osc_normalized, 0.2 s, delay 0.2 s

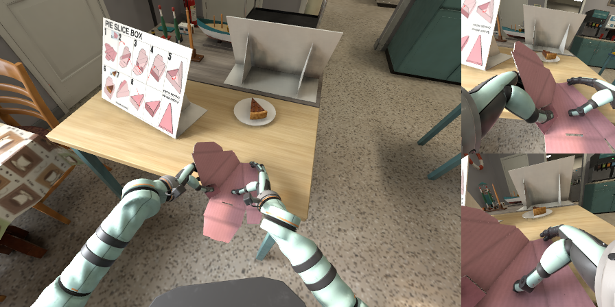R 458 -88 12, 54 62 -57, 78 -62 8, 81, tips 14 -16 100, 18 95 101, 4 96 102. L 442 11 38, -3 -79 -61, -100 4 0, 28, tips 13 -11 104, 13 -69 106, 5 -36 62. Base. Head -6 45. Camera 138 -8 557, 61 -7 -79, -10 -99 1

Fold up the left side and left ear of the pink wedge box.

[0.000, 0.000, 0.000, 0.000, 0.000, 0.000, -1.00, 0.000, 0.000, 0.000, 0.000, 0.000, 0.000, 0.000, 0.000, 0.000, -0.091, 0.109, -0.009, 0.000, 0.000, 0.000, 0.26, 0.002, 0.008, 0.004, 0.000, 0.000, 0.000, 0.006, -0.006, 0.000, 0.000, 0.000, 0.000, 0.000, 0.000]
